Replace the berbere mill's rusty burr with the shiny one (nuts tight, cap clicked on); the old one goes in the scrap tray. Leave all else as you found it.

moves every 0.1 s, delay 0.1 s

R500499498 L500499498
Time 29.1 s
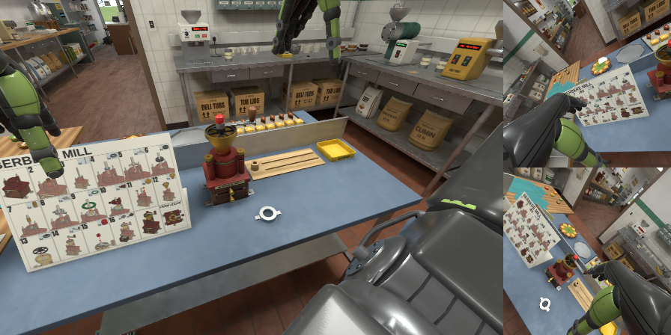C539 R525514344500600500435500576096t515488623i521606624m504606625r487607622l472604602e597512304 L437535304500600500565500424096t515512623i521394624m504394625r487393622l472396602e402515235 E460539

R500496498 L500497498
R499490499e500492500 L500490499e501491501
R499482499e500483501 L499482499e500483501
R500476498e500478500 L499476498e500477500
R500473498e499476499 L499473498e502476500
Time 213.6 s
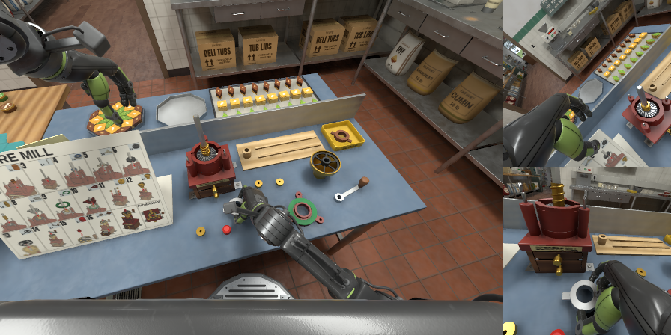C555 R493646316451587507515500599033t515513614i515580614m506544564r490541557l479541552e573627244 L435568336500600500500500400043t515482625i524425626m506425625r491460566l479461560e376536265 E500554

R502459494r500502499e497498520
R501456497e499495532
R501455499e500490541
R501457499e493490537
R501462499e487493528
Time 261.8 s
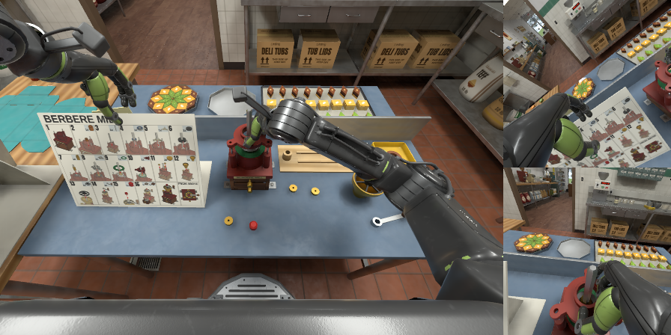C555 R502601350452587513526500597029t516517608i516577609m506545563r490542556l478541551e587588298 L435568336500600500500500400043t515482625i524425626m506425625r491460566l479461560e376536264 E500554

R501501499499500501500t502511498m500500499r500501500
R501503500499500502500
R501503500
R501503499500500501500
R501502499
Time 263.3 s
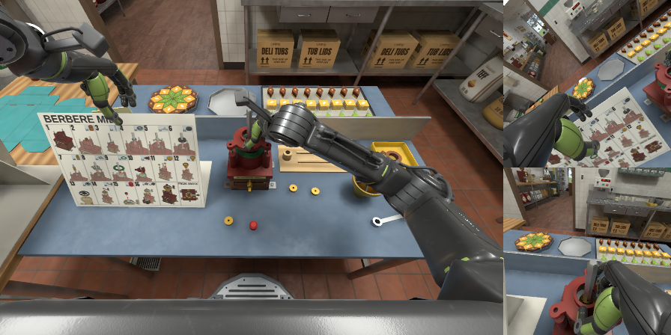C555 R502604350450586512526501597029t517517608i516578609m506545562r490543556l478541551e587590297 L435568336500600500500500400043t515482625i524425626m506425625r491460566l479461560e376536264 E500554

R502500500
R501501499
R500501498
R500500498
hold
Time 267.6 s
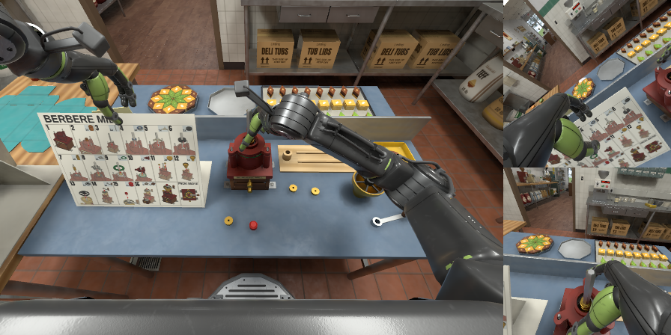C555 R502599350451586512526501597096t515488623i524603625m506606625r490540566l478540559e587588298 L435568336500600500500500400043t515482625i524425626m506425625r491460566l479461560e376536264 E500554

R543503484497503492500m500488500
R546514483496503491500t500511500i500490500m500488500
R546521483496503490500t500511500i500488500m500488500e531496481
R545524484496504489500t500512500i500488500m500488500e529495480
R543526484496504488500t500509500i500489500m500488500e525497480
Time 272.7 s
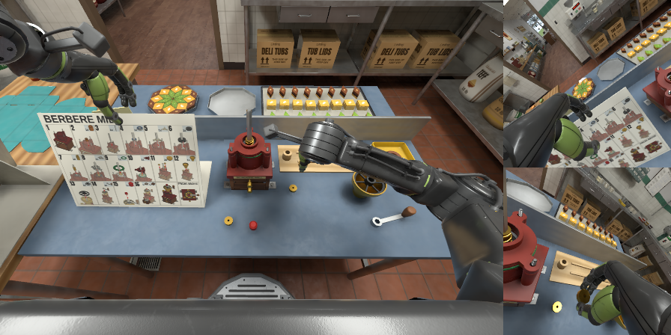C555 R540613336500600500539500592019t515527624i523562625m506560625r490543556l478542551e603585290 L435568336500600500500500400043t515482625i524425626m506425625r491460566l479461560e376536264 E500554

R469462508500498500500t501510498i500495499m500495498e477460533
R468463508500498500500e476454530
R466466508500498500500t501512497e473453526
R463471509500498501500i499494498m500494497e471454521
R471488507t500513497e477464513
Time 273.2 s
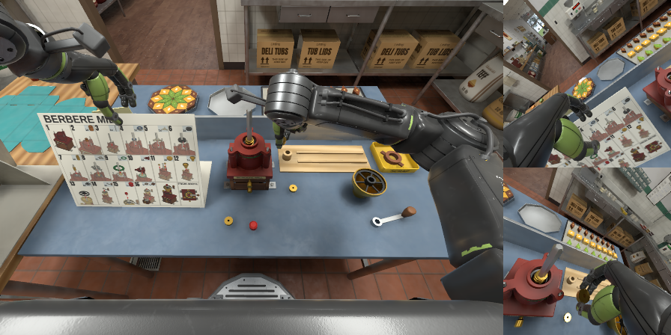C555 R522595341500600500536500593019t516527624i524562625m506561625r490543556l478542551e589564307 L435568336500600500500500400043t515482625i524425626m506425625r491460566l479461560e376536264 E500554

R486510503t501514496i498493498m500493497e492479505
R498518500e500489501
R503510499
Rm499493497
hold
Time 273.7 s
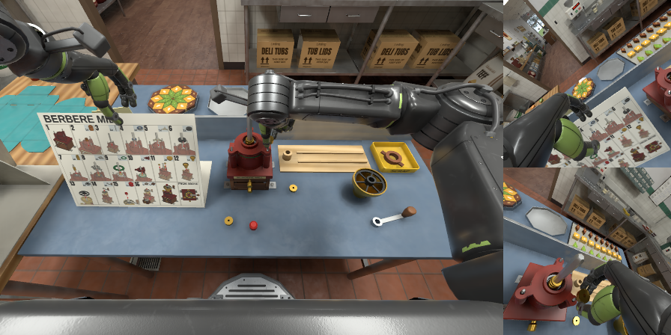C555 R516598343500600500535501594019t516527624i524562625m507561625r490543556l478542551e584553310 L435568336500600500500500400043t515482625i524425626m506425625r491460566l479461560e376536264 E500554

hold
R500502500
R501506500
R501507499t500509498i500495498m500495498
R502507499
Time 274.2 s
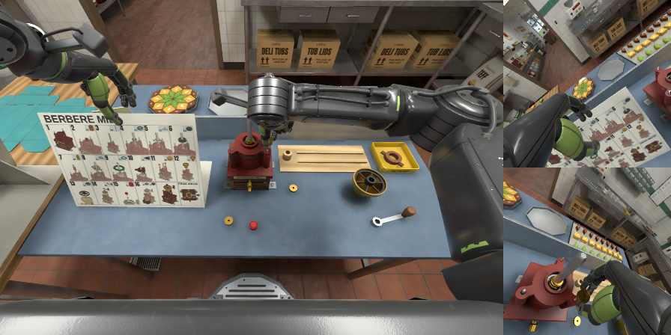C555 R516600343500600499535501594019t516527624i524562625m506560625r490543556l478542551e584554310 L435568336500600500500500400043t515482625i524425626m506425625r491460566l479461560e376536264 E500554

R501507499
R501506499t500510498i499495499
R501504499
R501502500
R500501499
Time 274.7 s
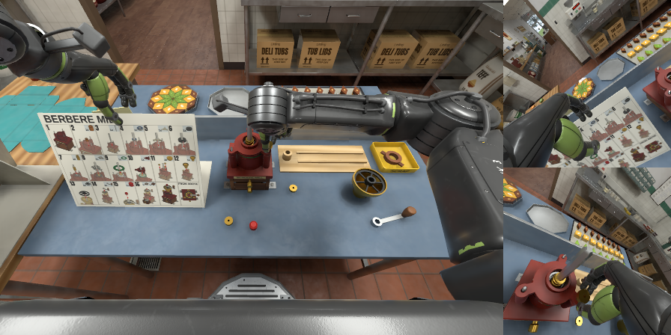C555 R516603343499600500535501594019t515527624i524562625m506560625r490543556l478542551e584556310 L435568336500600500500500400043t515482625i524425626m506425625r491460566l479461560e376536264 E500554

hold
hold
R501499498
hold
R502500498
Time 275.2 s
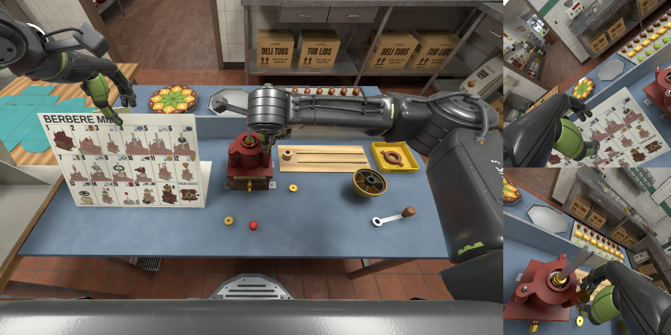C555 R516604343499600500535500594019t515527624i524562625m506561625r490543556l478542551e583556310 L435568336500600500500500400043t515482625i524425626m506425625r491460566l479461560e376536264 E500554

hold
R502500499
R501500499
R501501499
R500501499
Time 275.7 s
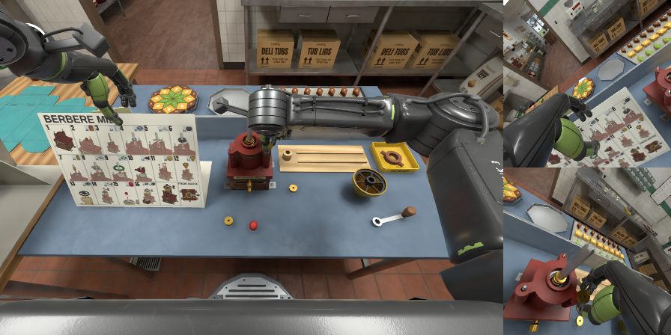C555 R516604343499600500535501594019t515527624i524562625m506561625r490543556l478542551e584557310 L435568336500600500500500400043t515482625i524425626m506425625r491460566l479461560e376536264 E500554

hold
R501499499
hold
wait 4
R502498499
hold
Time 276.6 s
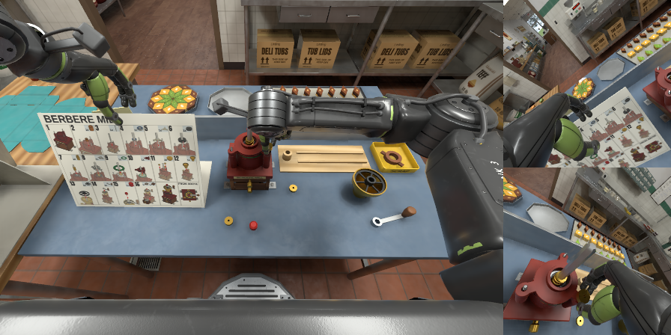C555 R516605343499600500535501594019t515527624i524562625m506561625r490543556l478542551e584557310 L435568336500600500500500400043t515482625i524425626m506425625r491460566l479461560e376536264 E500554

Rt502510498m500496499
R501499499
R501500499
R501502499
R501502498
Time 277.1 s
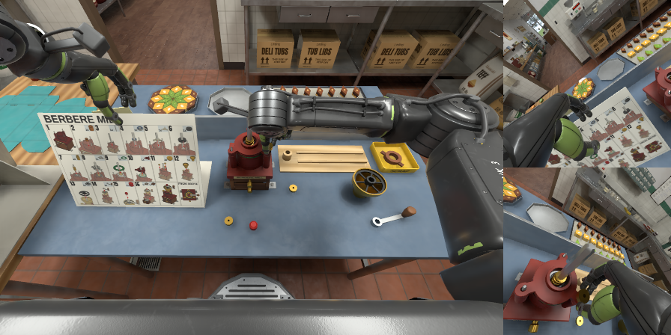C555 R516605343499600500535501594019t516527625i524562625m506561626r490543556l478542551e584557310 L435568336500600500500500400043t515482625i524425626m506425625r491460566l479461560e376536264 E500554

R501502498
hold
Rt500511497i499494498m500495498
Rt500512497i499493498
R501501499t501514496m500494497
Ri498492497
R501500498t500507498i499496499m500497499
R501500497500499499500t500500501i500501500m500500501
R494500499t500498500i500502500m500502500
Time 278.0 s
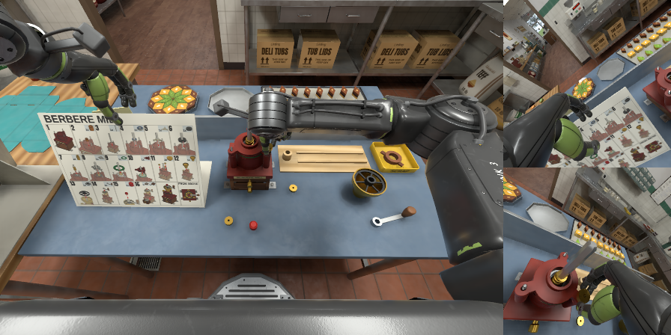C555 R516606343499600500535500594019t516527624i524562625m506561625r490543556l478542551e584557310 L435568336500600500500500400043t515482625i524425626m506425625r491460566l479461560e376536264 E500554

R483500504t500496500i500504500m500504500
R485500499t500496499i500504500m500504499
R502499484t500498500m500501499
R521499481e520498494
R533500491m499493498
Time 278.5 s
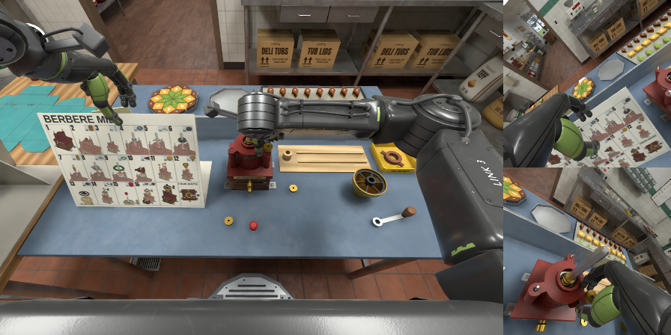C555 R513606341500600500534500594032t516523624i524567625m507573627r490543556l478542551e581558310 L435568336500600500500500400043t515482625i524425626m506425625r491460566l479461560e377536264 E500554

R526500505m499490497
R502499518i499495499m500497500
R480498519t500501500i499500500m500503500r500500503l501498503
R467499506r500499504l501497504
R476499492t505505500i500501500l501498505
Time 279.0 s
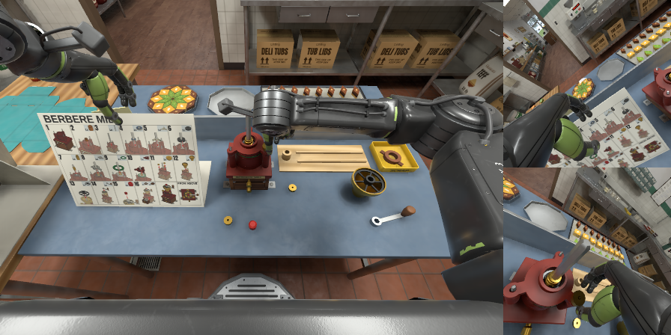C554 R517606346501600499534501594031t511520625i524568625m506566625r490543556l478542551e583557310 L435567336500600500500500400043t515482625i524425626m506425625r491460566l479461560e375536264 E500554

R501499479e503500499
R523499479t500502500r500500502l500500504e520497494
R535500490l500500502
R526500505m499493499r500500502l500500502
R502498519m500498500r500500502
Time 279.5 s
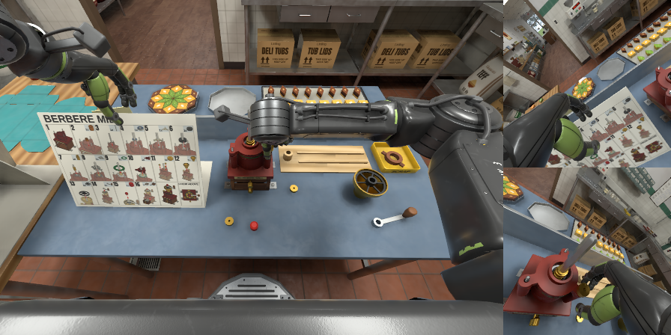C555 R519606339500600500534500594031t515525625i525572626m506570625r490542561l479540558e587557308 L435568336500600500500500400043t515482625i524425626m506425625r491460566l479461560e377536264 E500554

R480499519r500500502l500500501
R467500506r500500502
R476499491t507504500
R500499478t505505499r500499501l501499501e502501499
R523499479t501501499r500499501e520497494
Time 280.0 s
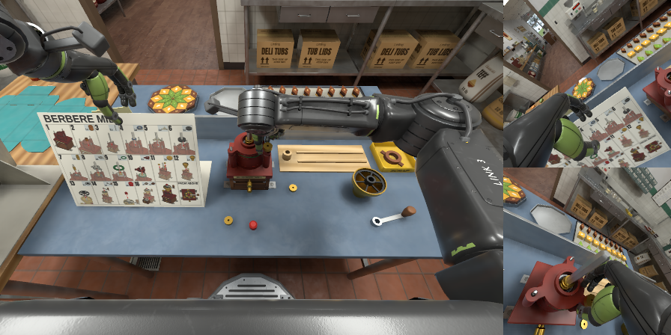C555 R511606344501600499534500594030t514524625i524569625m506568625r490542564l478540559e579558311 L435568336500600500500500400043t515482625i524425626m506425625r491460566l479461560e377536264 E500554

R536500491r500499501
R526500504m499493498r500499501
R502498518
R480499519m500500499r500500501
R467500506m500501500
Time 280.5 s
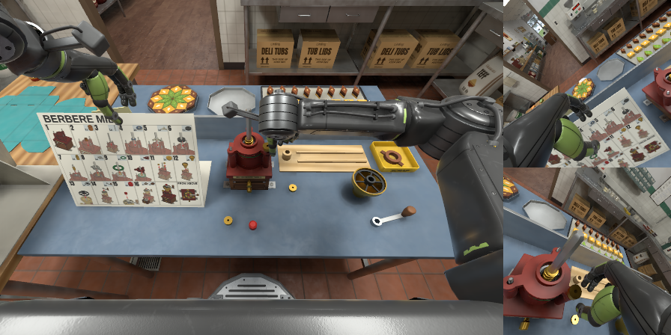C554 R519606344500600500534500594028t515525624i524569625m506568625r490540565l479539560e586557309 L435567336500600500500500400043t515482625i524425626m506425625r491460566l479461560e375536265 E500554

R476499492
R500499479t504505500
R522499479t501501500e520498494
R535500490
R527500505m500493499
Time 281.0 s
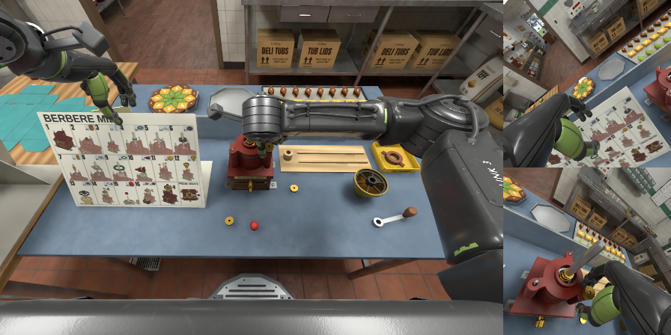C555 R515605340500600500534500594033t515525624i525571626m507575626r490540566l479539560e584557309 L435568336501600500501500400043t515482625i524425626m506425625r491460566l479461560e377536264 E500554

R502499518m500498500
R480499519i499499500
R467499506
R476499491t506505500
R500500479e500499500
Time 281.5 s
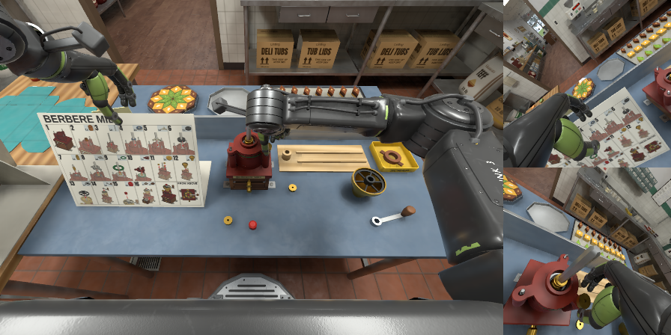C555 R513606346500600499534500594033t512521624i524569625m506568625r490540566l479539560e580557311 L435567336500600500500500400043t515482625i524425626m506425625r491460566l479461560e376536264 E500554

R523499479
R536499490t500500501
R526500504t499500500m499493498
R501499519m500499499
R479499519
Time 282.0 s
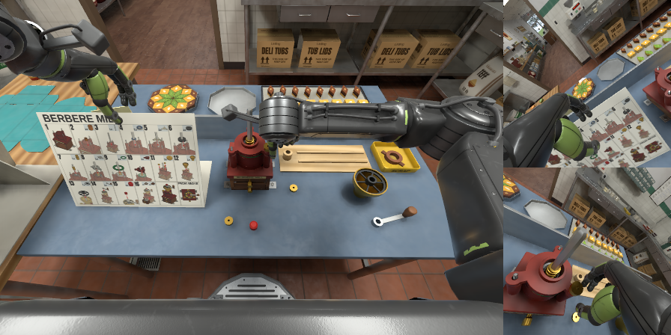C555 R521605341500600500534500594029t515525625i523569625m506569625r490540566l479539560e588557308 L435567336500600500500500400043t515482625i524425626m506425625r491460566l479461560e376535264 E500554

R468499506m500501500
R476499491t507504500e479499506
R500499479
R523499479
R536500491t500501500
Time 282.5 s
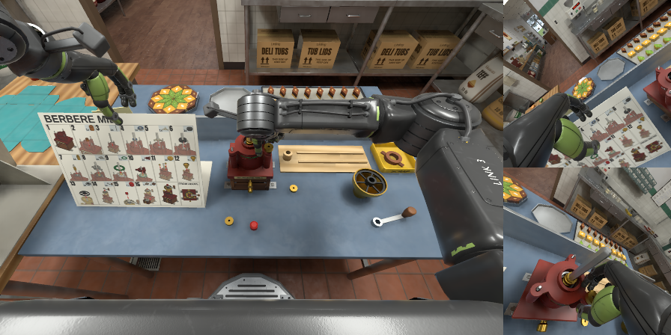C555 R512606342501600500534500594031t515525624i523569625m507573626r490540566l479539560e581557310 L435568336501600500500500400043t515482625i524425626m506425625r491460566l479461560e377536264 E500554

R526500505t499500500m500493498
R502499518m500498500
R480499518
R467499506e467497511
R476499492t506504500
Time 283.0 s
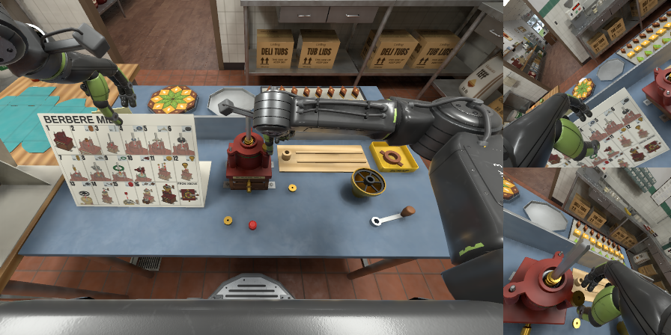C554 R517606346501600499534501594032t509521624i523569625m506568625r490540566l479539560e583558310 L435568336500600500500500400043t515482625i524425626m506425625r491460566l479461560e375536264 E500554

R500499479t505505500
R522499479t501501500
R535500490
R526500504m499493498
R502499518m500499499
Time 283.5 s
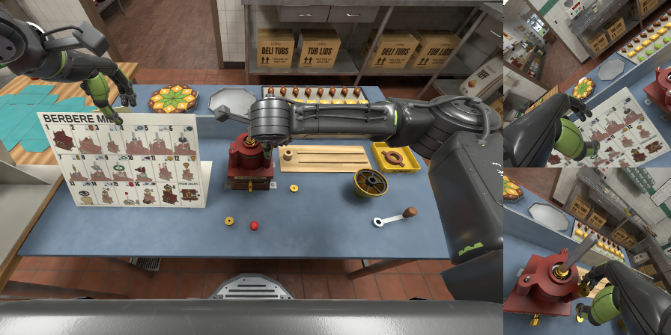C555 R519606340500600500534500594031t515525624i524572626m506570626r490540566l479539560e587557308 L435568336500600500500500400043t515482625i524425626m506425625r491460566l479461560e377535264 E500554

R480499519
R468499506m500501500e470498510
R471499498t506504500e472498508
R486499497t504505500
Rt501502500
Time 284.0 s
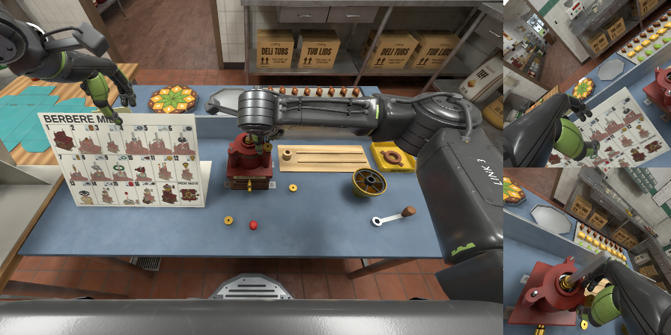C555 R510606345501600499534500594030t514523624i523569625m506569625r490540566l479539560e578557312 L435568336500600500500500400043t515482625i524425626m506425625r491460566l479461560e377536264 E500554

Ri501499500
hold
R505499492t500499500i501499500
R514499481
R524499480
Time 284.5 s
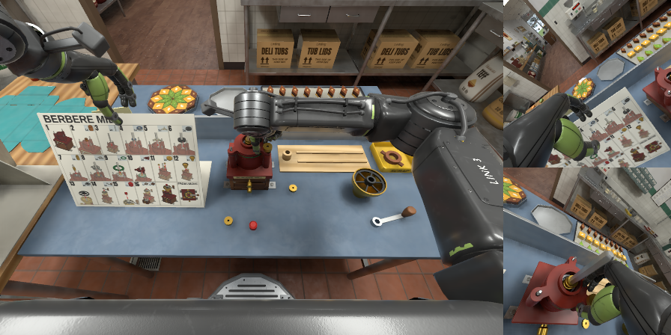C555 R510606344500600500534500594029t515525625i524570626m506569625r490540566l479539560e578557311 L435568336500600500500500400043t515482625i524425626m506425625r491460566l479461560e376536264 E500554

R534500491
R526500505m500492499
R502499519i498495499m500498500
R481499519i499499500e476495509
R468500506m500501500
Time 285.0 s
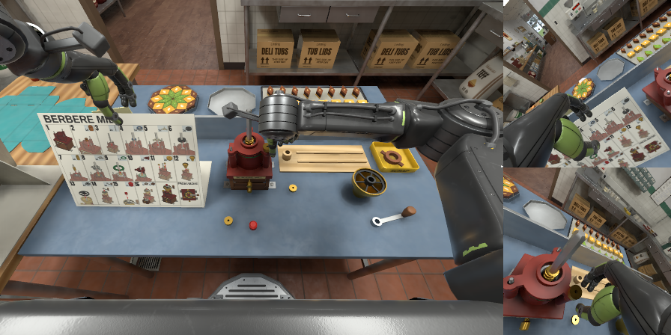C555 R519606344500600500534500594029t515524625i524569626m506568625r490540566l479539560e586558309 L435567336500600500500500400043t515482625i524425626m506425625r491460566l479461560e376536264 E500554

R476499491t506505500
R500499479
R522499479t501502500
R535500491
R527500505m499493498
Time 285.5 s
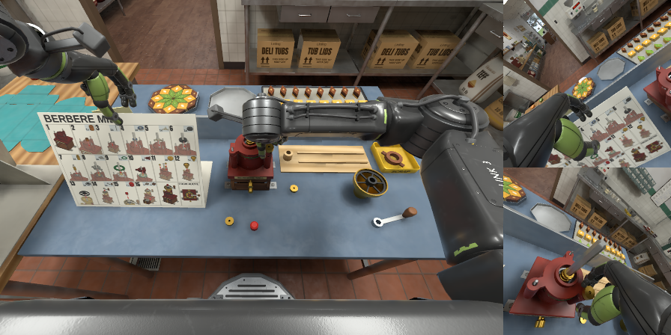C555 R515606340500600500534499594033t515525625i524572626m507575627r490540566l479539560e584558309 L435568336501600500501500400043t515482625i524425626m506425625r491460566l479461560e377536263 E500554

R502499518m500498500
R479499518e476497509
R467499506e467496511
R476499492e480501506
R501499479e502503499
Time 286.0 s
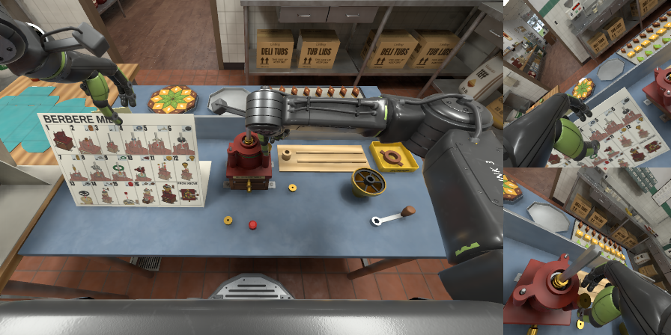C555 R513606346500600499534500594032t512521625i523569626m506568625r490540566l479539560e580557311 L435568336500600500500500400043t515482625i524425626m506425625r491460566l479461560e376536264 E500554

R523499479m500501500e521502493
R536499490m499496499e529498490
R526500504m499493498
R502499518m500498499
R479498519
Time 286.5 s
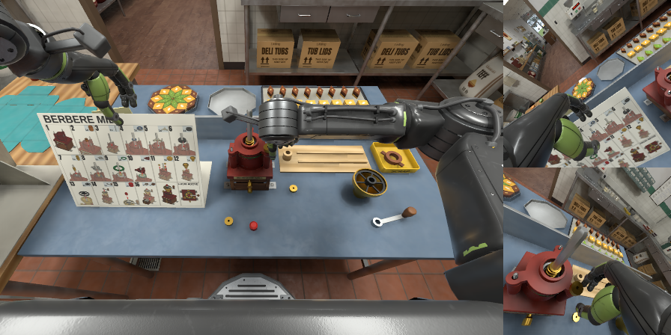C555 R521606341500600500534500594029t515525625i523569626m506569626r490540566l479539560e588557308 L435568336500600500500500400043t515482625i524425626m506425625r491460566l479461560e376536264 E500554

R467499507m500501500
R476499492
R500500479
R523500479
R536500490e530496490
